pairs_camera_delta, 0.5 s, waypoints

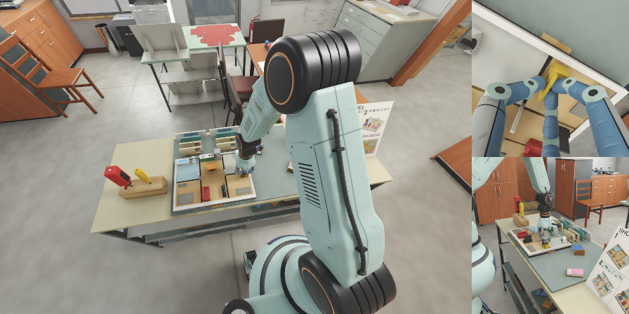R 37 67 794, -2 53 85, 16 84 -52, 8, tips 0 -16 147, 8 6 146, -8 6 146. Base. Camera 774, 0 -56 -83

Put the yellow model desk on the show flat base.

position x=+0 y=-6 z=-10 grip=+4 thumb thumb_x=+0 thumb_y=+1 thumb_z=+0 index index_x=+4 index_y=+2 index_z=+0 middle middle_x=-3 middle_y=+2 middle_z=+0 | base forward=+0 left=+0 turn_left=+0.0
